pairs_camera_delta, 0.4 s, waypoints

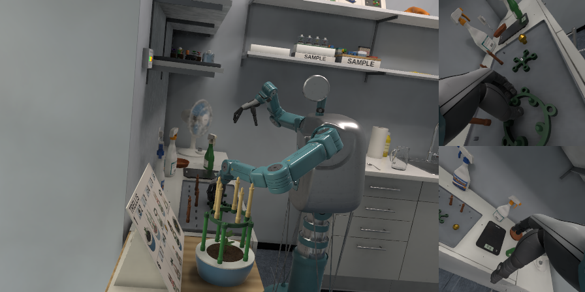R 146 -131 2008, -12 97 20, -99 -14 6, 96, tips 15 -12 123, 21 106 124, 4 106 125. L -17 255 1670, -12 97 20, 55 23 -80, 32, tips 15 -23 124, 21 -70 126, 4 -70 125. Base. Camera 607, 12 -97 -20

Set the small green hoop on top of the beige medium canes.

R: position x=+0 y=+0 z=+0 | L: position x=+0 y=+0 z=+0 grip=-31 thumb thumb_x=+1 thumb_y=-13 thumb_z=+0 index index_x=+1 index_y=+10 index_z=+0 middle middle_x=+0 middle_y=+11 middle_z=+1 | base forward=+0 left=+0 turn_left=+0.0
